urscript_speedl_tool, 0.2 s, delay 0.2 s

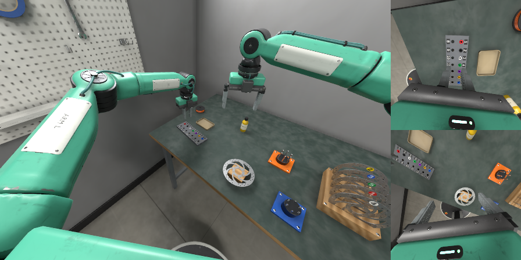R 176 274 452, 0 100 0, 99 0 -14, 110. L -47 449 631, 0 100 0, 86 1 51, 26. Camera 572, 0 67 75, 100 0 0

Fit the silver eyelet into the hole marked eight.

speedl(in_tool([0.000, 0.000, 0.000, 0.00, 0.00, 0.00]), a=5) # right
rq_move(0) # right
speedl(in_tool([0.001, 0.004, 0.125, 0.00, 0.01, -0.22]), a=5) # left
rq_move(202) # left
